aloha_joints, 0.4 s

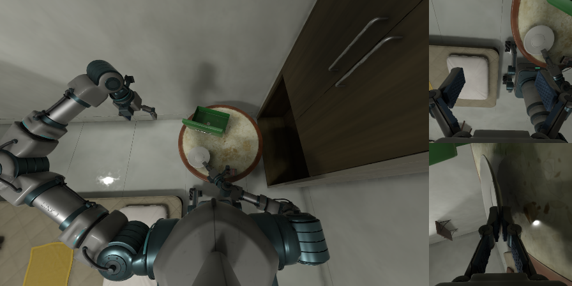R joints 14 25 -65 108 -46 -35 155, 384 46 548, 76 53 -38, -31 -22 -92, 3. L joints 128 54 -100 102 107 -97 48, 508 281 936, 0 0 -100, 0 -100 0, 96. Torso joints 189. Camera 178 -1 1460, 36 -2 -93, -6 -100 0
[2.238, 0.937, -1.750, 1.775, 1.867, -1.700, 0.833, 1.00, 0.240, 0.444, -1.140, 1.877, -0.799, -0.604, 2.707, 0.03, 0.189]

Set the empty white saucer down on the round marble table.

[2.237, 0.937, -1.750, 1.775, 1.866, -1.700, 0.833, 1.00, 0.218, 0.435, -1.115, 1.867, -0.810, -0.582, 2.698, 0.00, 0.189]
